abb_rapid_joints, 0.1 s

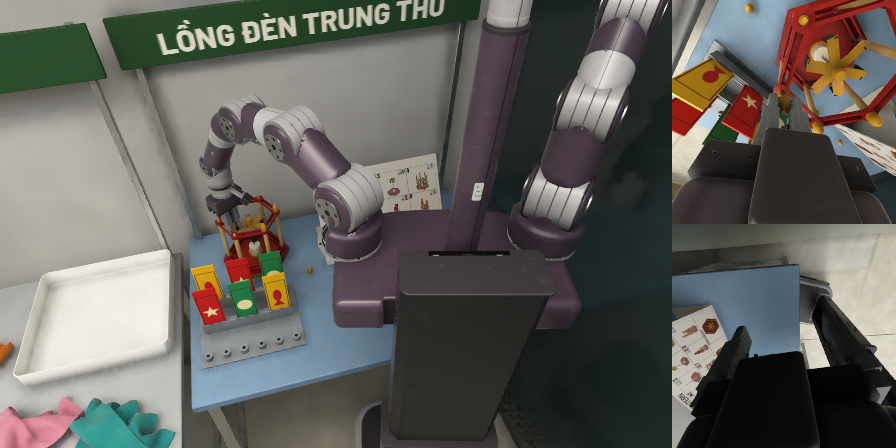R joints 32 17 11 142 1 11 35, 260 -310 379, 0 0 -100, -93 -38 0, 94. L joints 48 60 26 58 0 36 2, 383 549 214, -1 -1 -100, 77 -64 0, 16. Torso joints 962. Base. Camera -590 164 1140, 72 6 -69, 4 -100 -5
T_ROB_R: MoveAbsJ [31.6,16.7,10.8,142.1,0.7,10.5,35.4], vmax, fine, tool0;
T_ROB_R: g_MoveTo 94.0;
T_ROB_L: MoveAbsJ [48.2,60.4,26.3,57.7,0.0,36.1,1.7], vmax, fine, tool0;
T_ROB_L: g_MoveTo 16.0;
Set_torso [962.0];
Set_base [0.0,0.0,0.0];

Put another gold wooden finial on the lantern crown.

T_ROB_L: MoveAbsJ [48.2,60.6,26.4,57.6,0.0,35.9,1.7], vmax, fine, tool0;
T_ROB_L: g_MoveTo 0.0;
Set_base [-0.1,-0.1,0.0];
